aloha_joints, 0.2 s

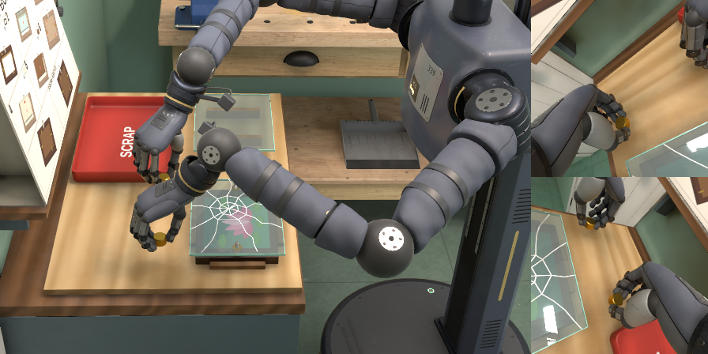R joints 99 15 -104 76 -97 48 -149, 642 32 73, -1 0 -100, 81 59 0, 16, tips 15 32 124, 21 63 125, 4 61 125, -13 58 122, -28 60 109. L joints 67 36 -53 86 50 -78 30, 667 208 72, -1 0 -100, -99 14 1, 16, tips 16 -32 124, 21 -63 125, 4 -62 125, -13 -59 121, -28 -61 109. Torso joints 586. Base. Camera 755 1415 1092, -18 -79 -59, -98 20 3
[1.164, 0.636, -0.922, 1.495, 0.875, -1.364, 0.518, 0.17, 0.016, -0.032, 0.124, 0.021, -0.063, 0.125, 0.004, -0.062, 0.125, -0.013, -0.059, 0.121, -0.028, -0.061, 0.109, 1.726, 0.268, -1.810, 1.324, -1.689, 0.838, -2.603, 0.16, 0.015, 0.032, 0.124, 0.021, 0.063, 0.125, 0.004, 0.061, 0.125, -0.013, 0.058, 0.122, -0.028, 0.060, 0.109, 0.586, 0.000, 0.000, 0.000]

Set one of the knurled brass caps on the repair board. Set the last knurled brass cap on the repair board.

[1.135, 0.620, -0.927, 1.422, 0.903, -1.269, 0.390, 0.01, 0.017, -0.045, 0.120, 0.021, -0.054, 0.122, 0.004, -0.058, 0.124, -0.013, -0.059, 0.122, -0.028, -0.062, 0.109, 1.696, 0.241, -1.848, 1.291, -1.773, 0.815, -2.475, 0.01, 0.017, 0.045, 0.120, 0.020, 0.051, 0.122, 0.005, 0.058, 0.123, -0.013, 0.058, 0.122, -0.027, 0.060, 0.109, 0.586, 0.000, 0.000, 0.000]
